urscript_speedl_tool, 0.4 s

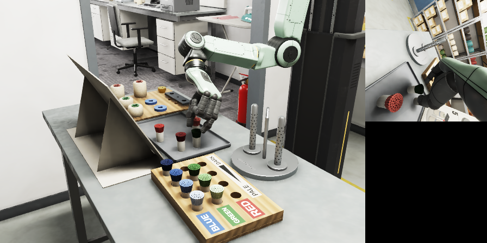R 34 427 967, -35 88 -32, 63 -3 -77, 25, tips 19 26 149, 20 87 150, 8 53 89, -13 48 79. Camera 504, -1 40 92, 100 2 0

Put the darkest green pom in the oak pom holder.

speedl(in_tool([0.019, -0.003, 0.038, -0.01, 0.00, -0.02]), a=5)
rq_move(226)
set_thumb([0.000, 0.013, 0.000])
set_index([0.003, -0.018, 0.000])
set_middle([0.000, 0.000, 0.000])
set_ring([0.000, 0.000, 0.000])
